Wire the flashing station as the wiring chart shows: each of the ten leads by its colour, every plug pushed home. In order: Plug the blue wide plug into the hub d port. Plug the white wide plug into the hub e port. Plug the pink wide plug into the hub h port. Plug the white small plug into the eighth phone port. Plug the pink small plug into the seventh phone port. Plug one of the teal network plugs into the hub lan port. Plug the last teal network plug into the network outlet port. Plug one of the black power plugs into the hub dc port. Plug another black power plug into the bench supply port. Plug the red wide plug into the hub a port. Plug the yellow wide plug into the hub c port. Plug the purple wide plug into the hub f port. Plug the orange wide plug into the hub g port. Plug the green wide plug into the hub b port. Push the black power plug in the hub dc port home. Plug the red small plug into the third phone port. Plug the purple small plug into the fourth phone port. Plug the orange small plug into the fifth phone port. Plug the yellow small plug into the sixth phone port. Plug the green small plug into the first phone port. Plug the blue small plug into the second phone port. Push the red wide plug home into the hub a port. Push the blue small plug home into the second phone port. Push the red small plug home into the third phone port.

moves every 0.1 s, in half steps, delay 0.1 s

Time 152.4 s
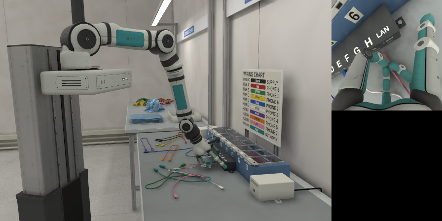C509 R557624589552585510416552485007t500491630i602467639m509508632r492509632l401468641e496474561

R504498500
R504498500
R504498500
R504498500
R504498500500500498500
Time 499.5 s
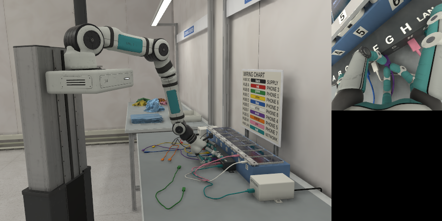C509 R559623608569572510429570489014t500486633i613463629m509513631r492513632l388463629e491482577

Rm493492495r505494498
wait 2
R510496501t500495500m496496496r502498499
R498496498t500492500m498499497r500501500
R498496498t500490500m501503497r497505500
R500492498m502505498r496507500
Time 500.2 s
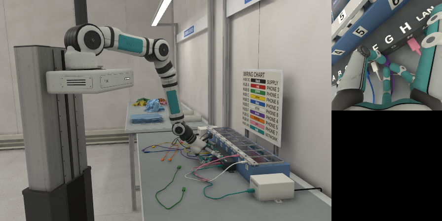C509 R559623608570571510430570489016t500482633i613463629m509512631r491512632l388463629e491482577

R500488498m503506499r496508501
R500486500m504505501r496507501
R498480500m504504503r496505501
R494474499r496503501
R488470497
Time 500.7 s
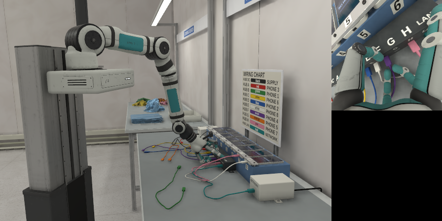C509 R559620608570571510430571490032t500475633i613463629m513519630r487521632l388463629e491479577

R480470496m501501501r499499501
R473470495
R471474493500500500500r501498500
R482484496
R492492499
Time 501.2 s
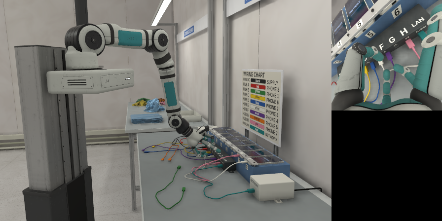C509 R554613607570571511430571489035t500475633i613463629m514520632r485521633l388463629e489471579

hold
hold
R478488506500508502500t500502500m500499500r501498500
R461480512500516504500t500502499r501499499
R461482514498524504500t500504498i497501503m498497498r502497498l503501503
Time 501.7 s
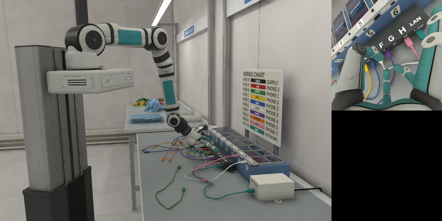C509 R550610608569572508429570493033t500476633i613463629m514520632r485520633l388463629e485467582

R469490511498530504500t500500499i501500500m500500501r500499500l499500500
R471494511501532506500t500502499i499501501m499498499r501498499l501500501
R471496509501532508500t500499501i501500499m500500501r500500501l499500499
R475496509501532506500t500501500m499499499r501499500
R475496509501532506500t500499501i503499497m500500501r500501501l497499497
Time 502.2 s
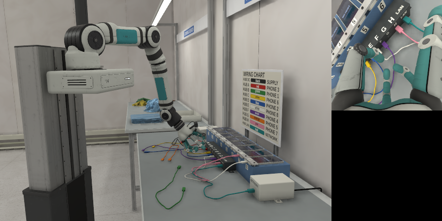C509 R543609611566575490426566511029t500478631i610464632m513518632r486518632l389464631e479467586

R475498509501532506500
R473498509503536508500
R467498511505548510500
R459496516505558510500
R452498519507564511500
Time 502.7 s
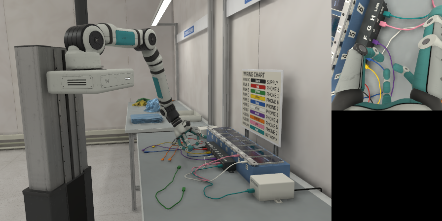C509 R535609614553579471431561539030t500477632i611464631m513519633r487519632l389464631e475470590

R451498517509566511500
R451496517511568509500
R451498515511568507500
R453498515513566507500
R453498515513566505500
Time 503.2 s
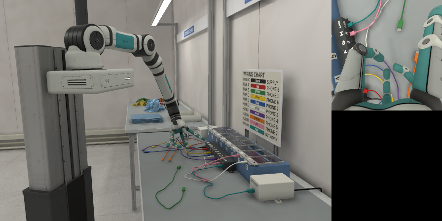C509 R521609619521586454465551579030t500477632i611464631m513519633r487519632l388464630e473476591

R451498515512566503500
R449504513514564501500
R453514513510548501500
R459520512506526501500
R475516507502512500500
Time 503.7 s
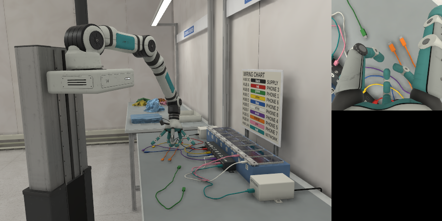C509 R507611624494592460513540591030t500477632i611464631m513519633r487519632l388464630e474477590

R490504499
hold
hold
hold
hold
